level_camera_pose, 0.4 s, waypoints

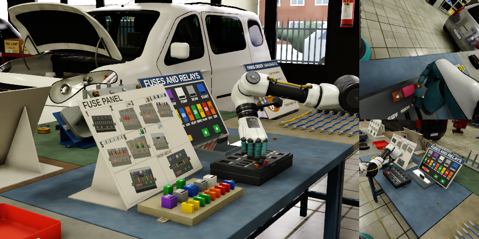R 230 401 1393, 0 100 0, 15 0 -99, 3, tips 17 34 106, 18 59 108, 6 44 74, -10 40 66, -22 39 59. Base. Camera 457, 0 19 98, 100 -1 0
R558600598500600500515500401003t500500500i500500500m500500500r500500500l500500500 B500500500

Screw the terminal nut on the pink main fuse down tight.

R558600599500600500458500409000t501504498i501494497m500500496r500500496l501500498
